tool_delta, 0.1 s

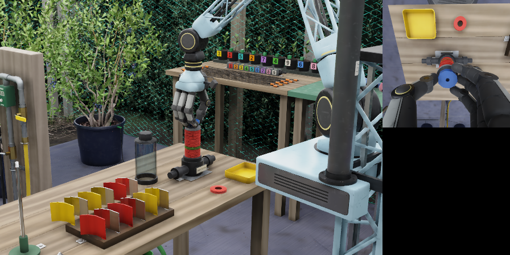R 10 537 1928, 1 100 0, -69 0 -72, 40, tips 0 -29 175, 30 20 177, 0 34 179, -30 21 176. Camera 745, 0 28 96, 100 0 0

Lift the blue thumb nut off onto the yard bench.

R499502501500500451486t500511497i500500500m500487497r500500500
